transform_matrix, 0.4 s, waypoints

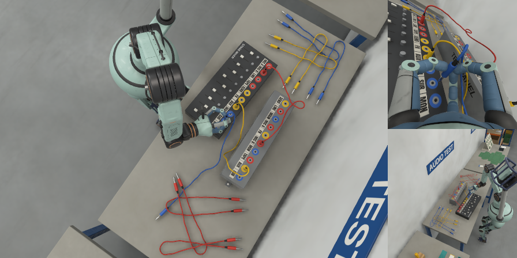R 398 -56 984, 58 79 -19, 81 -58 8, 8, tips 0 -17 131, 7 6 129, -6 6 130. Base. Camera 433 -377 2143, -11 17 -98, 84 54 0
matrix: 0.045 0.811 0.583 0.398 0.204 -0.579 0.789 -0.056 0.978 0.084 -0.191 0.984; gripper: 0.008; thumb: 0.000 -0.017 0.131; index: 0.007 0.006 0.129; middle: -0.006 0.006 0.130
base: 0.000 0.000 0.000

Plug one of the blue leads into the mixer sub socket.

matrix: 0.048 0.812 0.582 0.396 0.208 -0.578 0.789 -0.054 0.977 0.083 -0.196 0.967; gripper: 0.000; thumb: 0.000 -0.004 0.123; index: 0.005 -0.005 0.123; middle: -0.008 -0.005 0.127
